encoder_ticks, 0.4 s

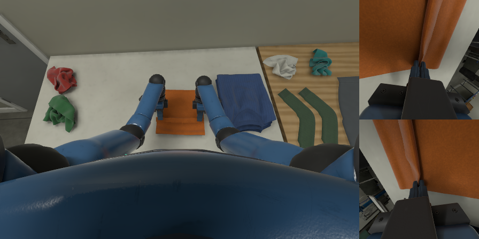R joints -13 18 63 7 -109 -76, 421 -115 850, -47 1 -88, 88 -2 -47, 5. L joints -13 20 61 6 -108 -77, 429 110 852, -47 1 -88, -88 2 47, 6. Torso joints 800. Base. Head 0 69. Camera 86 0 1700, 36 0 -93, 0 -100 0
1905,2254,2768,2122,811,1185,5,1896,2275,2742,2117,817,1170,6,800,0,0,2048,2047,2831

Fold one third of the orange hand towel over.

1908,2246,2795,2120,814,1182,24,1895,2269,2762,2112,822,1171,23,800,0,0,2048,2047,2831
